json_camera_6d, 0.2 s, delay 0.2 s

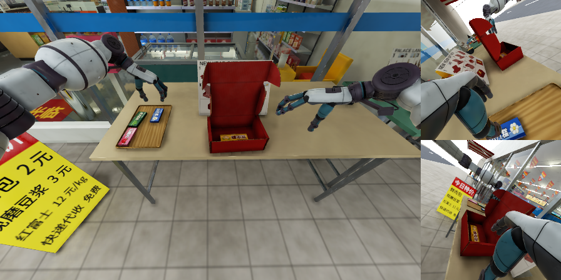R 345 -84 566, -28 55 79, -87 -50 4, 119, tips 21 -14 152, 30 129 154, 5 130 155. L -299 -223 742, 2 67 74, -100 5 -2, 66, tips 21 -15 154, 30 -101 155, 6 -102 154. Base. Head 0 48. Camera 1344, 0 -67 -74
{"right": {"position": [0.345, -0.084, 0.566], "rotation": [-0.417, 0.673, -0.611, -0.866, -0.498, 0.041], "gripper": 0.119, "thumb": [0.021, -0.014, 0.152], "index": [0.030, 0.129, 0.154], "middle": [0.005, 0.130, 0.155]}, "left": {"position": [-0.299, -0.223, 0.742], "rotation": [0.054, 0.738, -0.673, -0.998, 0.055, -0.019], "gripper": 0.066, "thumb": [0.021, -0.015, 0.154], "index": [0.030, -0.101, 0.155], "middle": [0.006, -0.102, 0.154]}, "base": [0.000, 0.000, 0.000], "head": [0.000, 0.837]}

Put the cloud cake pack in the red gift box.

{"right": {"position": [0.345, -0.084, 0.566], "rotation": [-0.417, 0.673, -0.611, -0.865, -0.500, 0.040], "gripper": 0.119, "thumb": [0.021, -0.014, 0.152], "index": [0.030, 0.130, 0.154], "middle": [0.005, 0.130, 0.155]}, "left": {"position": [-0.317, -0.196, 0.802], "rotation": [-0.016, 0.738, -0.674, -1.000, -0.011, 0.012], "gripper": 0.066, "thumb": [0.022, -0.014, 0.153], "index": [0.030, -0.101, 0.155], "middle": [0.006, -0.102, 0.154]}, "base": [0.000, 0.000, 0.000], "head": [0.001, 0.837]}
